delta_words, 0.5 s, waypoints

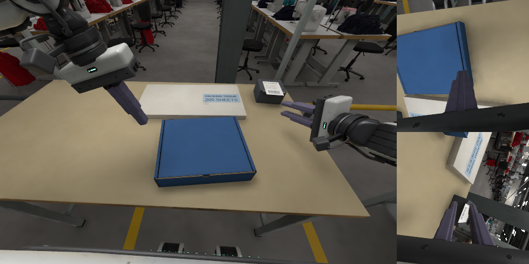R 308 314 385, -22 41 88, -20 -91 38, 25. L -152 261 277, 26 96 2, -96 26 -5, 0. Base. Head 3 49. Camera 1258, 0 75 66, 100 0 0

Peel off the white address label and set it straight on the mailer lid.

R right 22 down 16 away 36 tipaway 5 cw 8 tipleft 7 open 3 L right 0 tipaway 0 open 1 B500500500 E501500
